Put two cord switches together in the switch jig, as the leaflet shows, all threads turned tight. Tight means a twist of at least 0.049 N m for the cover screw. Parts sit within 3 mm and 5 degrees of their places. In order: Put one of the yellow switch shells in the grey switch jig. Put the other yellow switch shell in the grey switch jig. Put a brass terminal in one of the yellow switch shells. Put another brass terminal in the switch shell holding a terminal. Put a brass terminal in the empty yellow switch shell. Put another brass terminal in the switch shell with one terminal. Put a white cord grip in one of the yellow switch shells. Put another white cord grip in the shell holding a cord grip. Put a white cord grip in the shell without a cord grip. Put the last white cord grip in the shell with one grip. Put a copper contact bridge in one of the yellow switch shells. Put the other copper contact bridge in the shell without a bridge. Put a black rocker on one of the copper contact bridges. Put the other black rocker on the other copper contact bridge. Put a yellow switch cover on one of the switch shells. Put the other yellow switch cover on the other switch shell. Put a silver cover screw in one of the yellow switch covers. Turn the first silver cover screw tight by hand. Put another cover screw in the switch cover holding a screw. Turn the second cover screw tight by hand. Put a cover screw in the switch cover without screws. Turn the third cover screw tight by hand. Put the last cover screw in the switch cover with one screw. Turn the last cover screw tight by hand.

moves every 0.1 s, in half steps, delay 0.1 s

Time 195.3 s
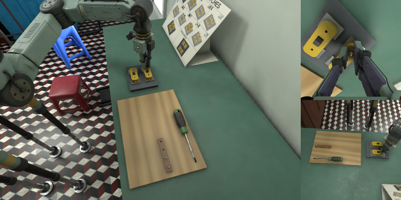C555 R490624392499600499538501592009e402572413

R501500504500562500500e502512502
R503500505500614500500
R505500505500624500500e508516501
R506500503498624498500
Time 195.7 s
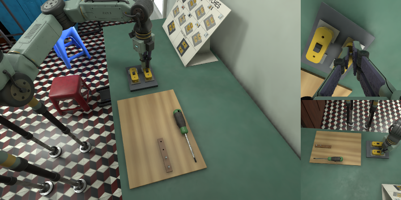C555 R490624393499600499583501556006e403575413

R506500503498612498510e506514501
R502500500500530500506
R498500498502438500500e494486499
R494500497502386502500
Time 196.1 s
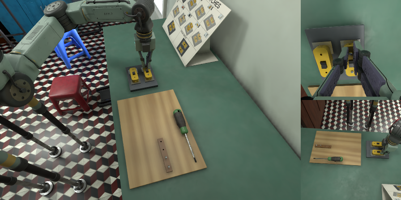C555 R491624393499600499595501533012e404576413

R492500497500372502500e490478498
R495500495500374500500e492474497
R497500495500390500488
R500500498500470500500
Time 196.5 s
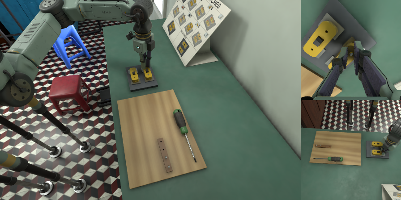C555 R490624392500600499538501592009e402571413

R501500504500552500500e502512502
R503500505500602500500
R503500505498614500500e508516501
R506502503498614500500
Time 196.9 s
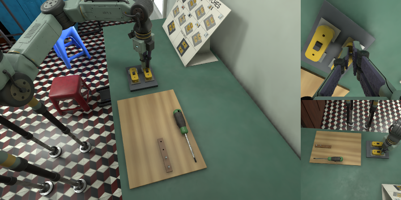C555 R490624393499600499579501561006e403575413

R506500503500608498500e506514501
R504500501500570498500
hold
hold
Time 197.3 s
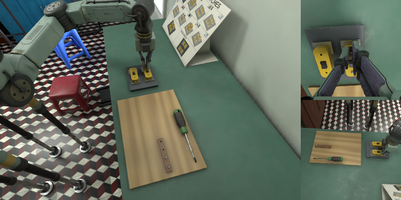C555 R491624393499600499599501514006e404577413

hold
R498500500500456500510
R496500497500410500506e494486499
R494502497500388502500
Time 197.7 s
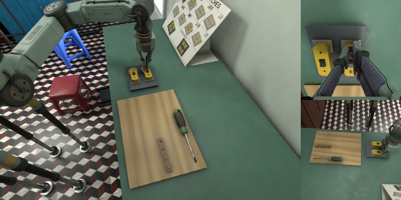C555 R491624393500600499591501542012e403576413

R495500495500388502500e494478497
R495500495502386502500
R497500495502400500488e494478497
R500500500500478500500
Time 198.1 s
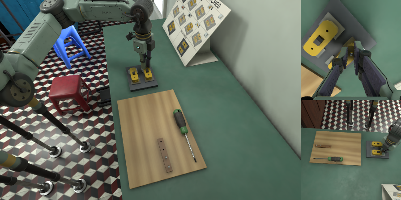C555 R490624392499600499536501593009e402572413

R501500504498566500500e502512502
R503500505498614500500
R505500505498626498500e504520503
R506500503500628498500
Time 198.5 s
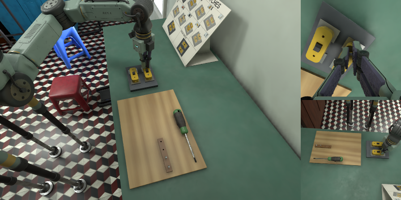C555 R490624393499600499583501555006e403575413

R506500503500612498510e510512500
R502500500500528500506
R496500499500438500500e496488499
R494500497502386500500
